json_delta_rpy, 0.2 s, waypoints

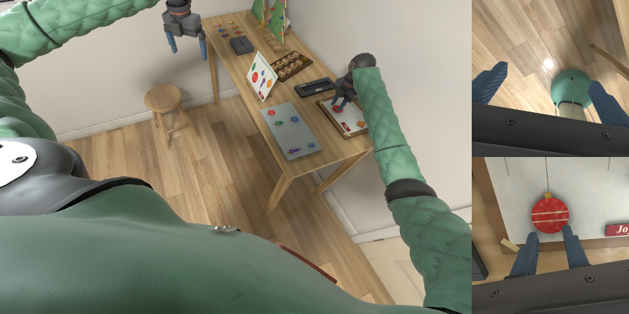R 920 -164 47, 1 0 -100, -64 -77 0, 32. L 677 433 308, 0 0 -100, 0 -100 0, 110. Base. Head 22 60. Camera 127 30 721, 46 19 -87, 38 -93 0

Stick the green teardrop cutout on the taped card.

{"right": {"position": {"x": -17.4, "y": 21.4, "z": 9.9}, "rotation": {"roll": 0.4, "pitch": 0.2, "yaw": 15.0}, "grip": 0.37}, "left": {"position": {"x": -0.8, "y": -0.3, "z": 0.3}}, "base": {"forward": -0.1, "left": 0.1, "turn_left": 0.0}, "head": {"pan": -0.1, "tilt": -0.1}}
